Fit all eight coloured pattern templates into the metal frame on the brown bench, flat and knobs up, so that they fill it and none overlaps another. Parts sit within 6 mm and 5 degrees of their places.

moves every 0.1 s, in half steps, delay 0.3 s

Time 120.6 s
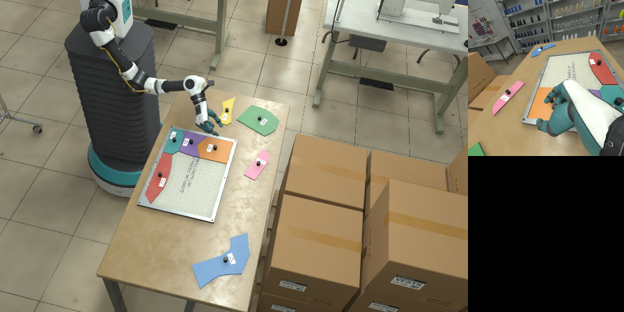C552 R509861571573567484475504403023t514521624i515573626m507544574r490540566l478539559e412859632

R509494535500446500500
R508496533500446500500
R508496533498448499500
R509498535498448499500
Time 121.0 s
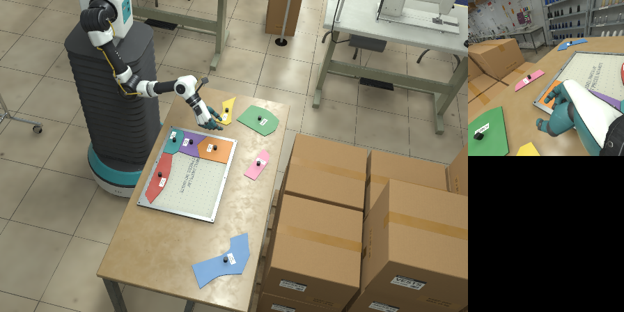C552 R511861579573567512514502401023t514521624i515573626m507544574r490540566l478539559e405862628

R511498536500446500500
R511498533499446502500
R511500533499446502500
R512498535500446500500
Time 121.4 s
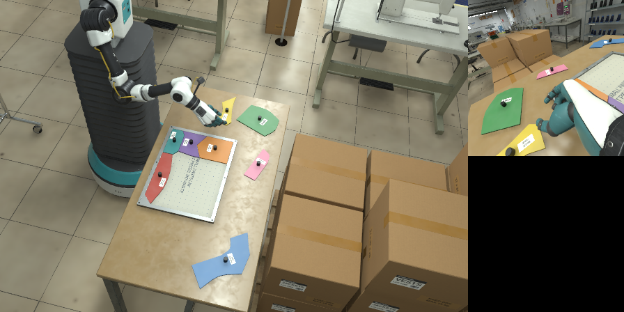C552 R513861588563567539551501414023t514521624i515573626m507544574r490540566l478539559e401861619

R512498535500448500500
R514498536500446500500
R512500537499446502500
R512500537499448502500
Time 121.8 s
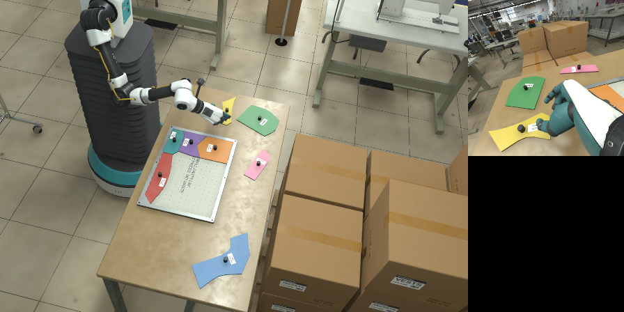C552 R515861596543567560581501441023t514521624i515573626m507544574r490540566l478539559e403856610

R512500537500448500500
R512500537500446500500
R511506536498450499500
R511512533498458499500
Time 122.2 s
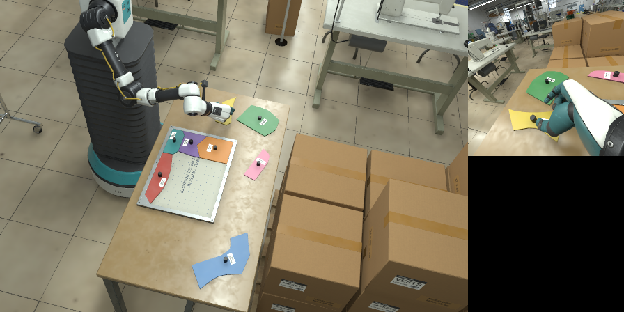C552 R517862604517568571597501476023t514521624i515573626m507544574r490540566l478539559e413849606

R506520527500468500500
R503524518500480500500
R501522508498490499500
R499514504
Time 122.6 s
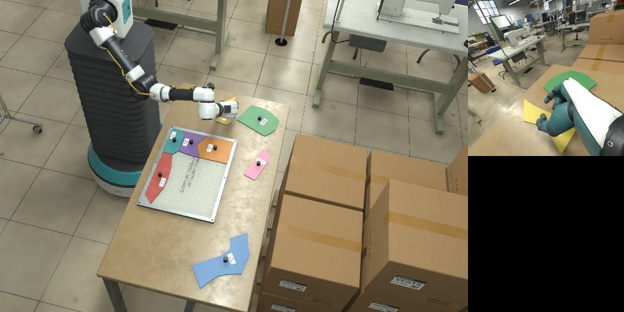C552 R519864611491568573599500512023t514521624i515573626m507544574r490540566l478539559e428839608

R497506503
hold
hold
hold
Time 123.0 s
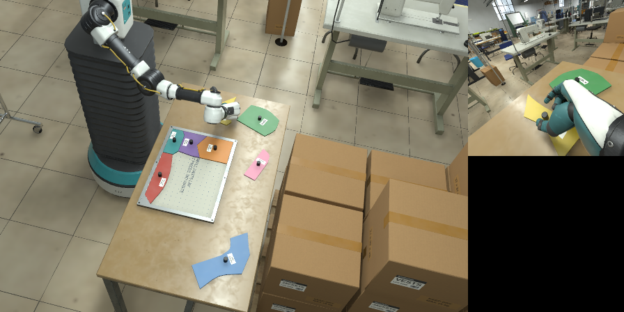C552 R519869613484568572597499523023t514521624i515573626m507544574r490540566l478539559e433834609

hold
R499508502t501505500i500494500
R499520502499500502500
R499522502i500494500
R499516502t500504500i500494500
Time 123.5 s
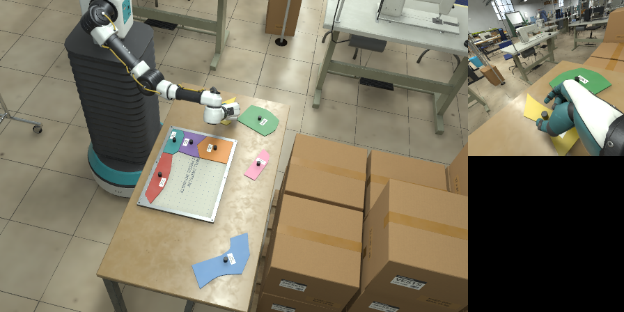C552 R519870613484568572597500522023t514521624i515573626m507544574r490540566l478539559e433834609

R499508502500502500500i500494500
Rt500503500i501494500
R496498502t500504500i501494500
Rt500504500i501494500
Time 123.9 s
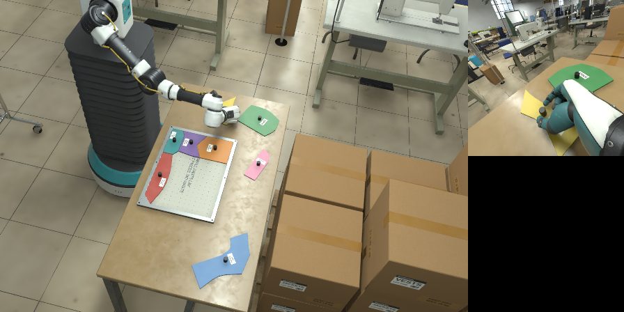C552 R520875613483568572597500522013t515526624i515565626m507544574r490540566l478539559e434833610

Rt500504500i501494500
Rt500501500i500498499
Rt500504499i500494498
Rt500509497i501490496m500500497r500500497l501501498
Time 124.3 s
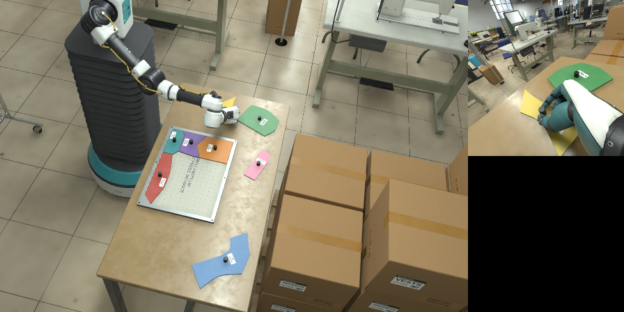C552 R519875613484568572598500522006t515530624i516559626m507544574r490540566l478539559e434833610

Rt501513496i502487495
Rm500500497r500500497l501501497
Rt501513497i502487496m500500497r500500498l501499498
Ri502488496
Rl501499499
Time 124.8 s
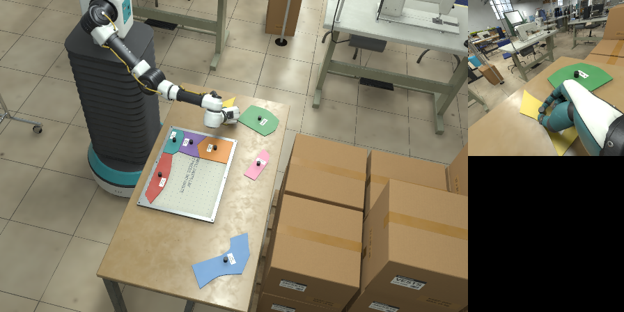C552 R519875613484568572598500522004t515531624i516557625m507544572r490540564l479539557e434833610

Rl501499499
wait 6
R497480503
R497462503
R496448499500504500500
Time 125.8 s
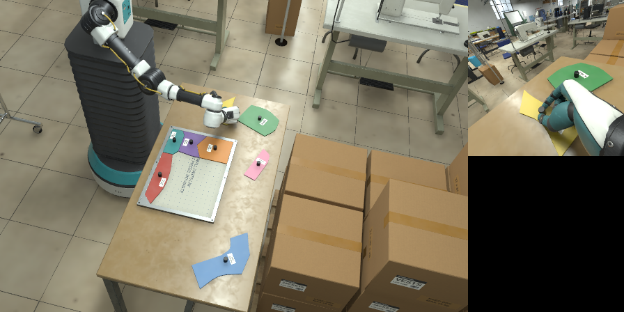C552 R519875613484568572598500522004t515531624i516557626m507544569r490540562l480538555e434833610

R491442492500510500500
R482454481500520500500
R475468470500532500500
R469484462502544501500
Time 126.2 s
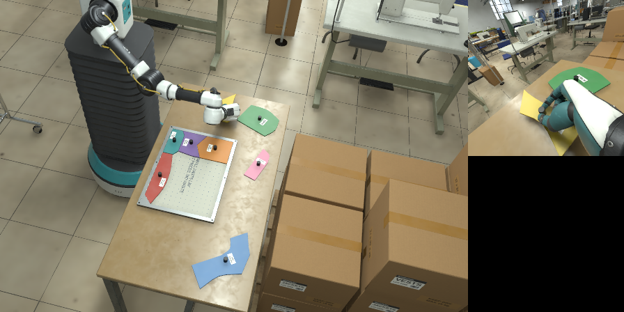C552 R519869613485568572598500520004t515531624i516557626m507544569r490540562l480538555e432835609

R463488457502550501500
R462492456501552498500
R463492457501552498500
R463492457500554500500
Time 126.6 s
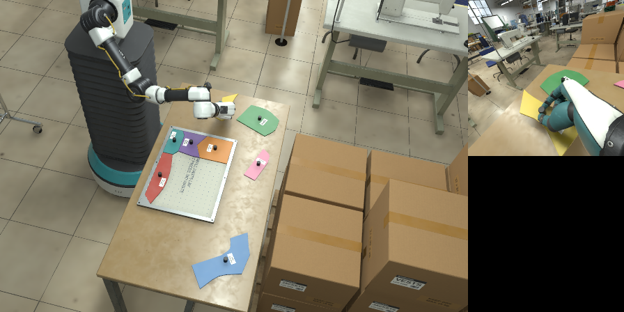C552 R516862606501568573600501498004t515531624i516557626m507544569r490540562l480538555e419844605

R464492456500554500500
R466492457500552500500
R465494458500552500500
R465494458500554500500
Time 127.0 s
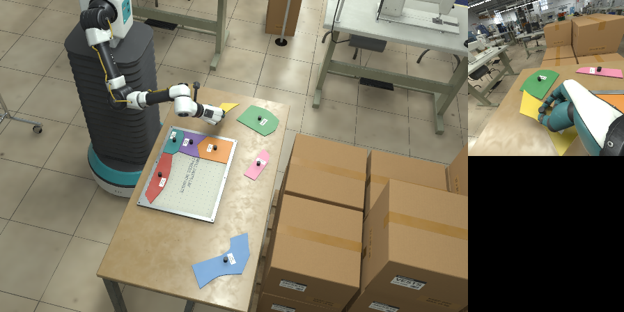C552 R509861596529568567591501459004t515531624i516557626m507544569r490540562l480538555e399852601

R466496457500554500500
R467496458500554500500
R467496458500554500500
R469498460500554500500
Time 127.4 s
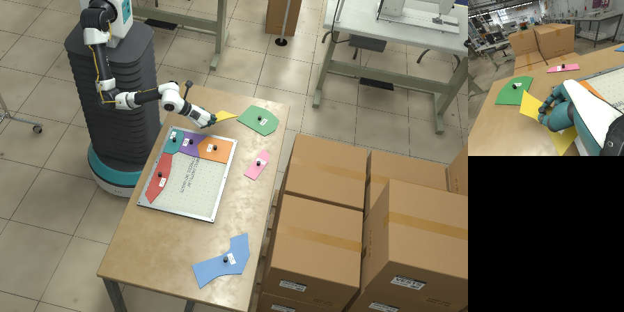C552 R502860585553568551569500427004t515531624i516557626m507544569r490540562l480538555e386856602

R469498460500554500500
R469500460500554500500
R470500458500554500500
R472502457500554503500
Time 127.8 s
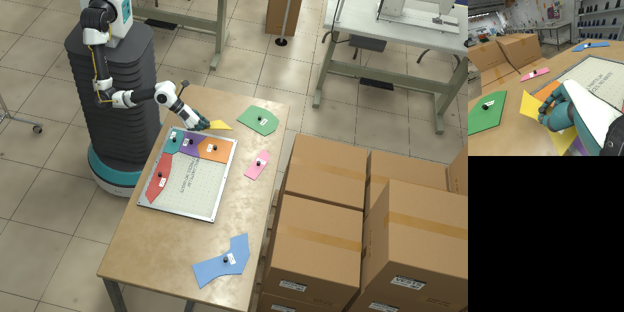C552 R496860575569568526535500406004t515531624i516557626m507544569r490540562l480538555e382860607

R472502457500554503500
R472502459500556503500
R472502459500556500500
R473502458500556500500
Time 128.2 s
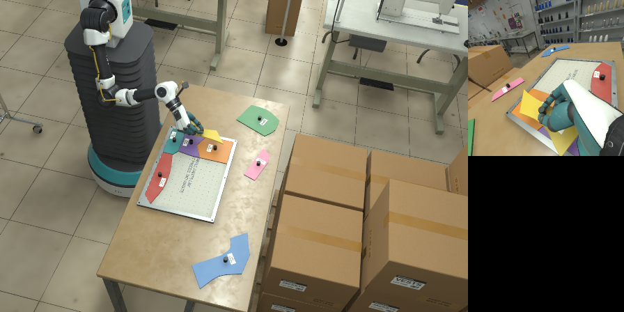C552 R489860565574567498497500400004t515531624i516557626m507544569r490540562l480538555e385862614

R473502458500554503500
R475502459500554503500
R474502456502554501500
R474502456500554500500
